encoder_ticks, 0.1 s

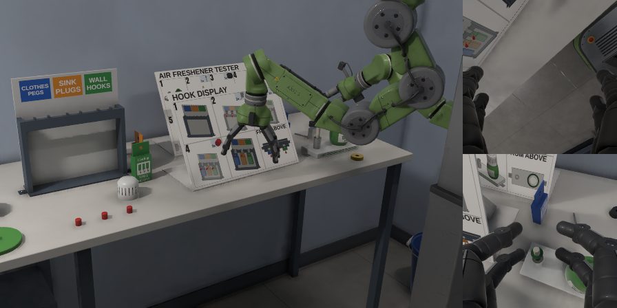R joints -23 -24 37 107 156 82 -114, 524 -6 186, 72 31 -63, 40 -92 0, 39, tips 18 -27 147, 18 27 146, -18 27 146, -18 -27 146. L joints 38 -33 69 83 68 -154 76, 350 397 136, 7 0 -100, -67 -74 -5, 126, tips 18 74 147, 18 -74 147, -18 -74 147, -18 74 147. Torso joints 794. Base. Camera -831 1150 691, 80 -47 -37, -49 -87 3
1782,1775,2473,3265,3828,2979,755,39,18,-27,147,18,27,146,-18,27,146,-18,-27,146,2484,1668,2834,2987,2818,298,2911,126,18,74,147,18,-74,147,-18,-74,147,-18,74,147,794,0,0,2048

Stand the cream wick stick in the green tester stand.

1773,1801,2458,3234,3829,2956,773,31,18,-21,146,18,23,146,-18,23,146,-18,-23,146,2483,1669,2834,2987,2818,298,2911,126,18,74,147,18,-74,147,-18,-74,147,-18,74,147,794,0,0,2048
